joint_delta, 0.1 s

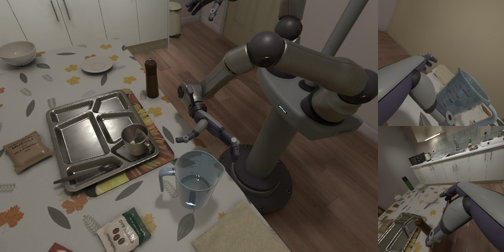R joints -30 1 124 92 -54 -15, 454 -194 1076, 73 31 -61, 37 -93 -3, 106, tips 16 -12 136, 28 115 137, 6 116 138, -18 116 134. L joints -18 72 90 -69 105 -112, 553 266 840, 51 82 -25, 85 -52 1, 106, tips 17 40 116, 32 -143 115, 5 -144 116, -21 -143 113. Camera 737 618 1379, -22 -64 -74, -96 26 7

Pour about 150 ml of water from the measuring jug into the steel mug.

L518504487480498490500t500488510i499512511m500510510r501512511
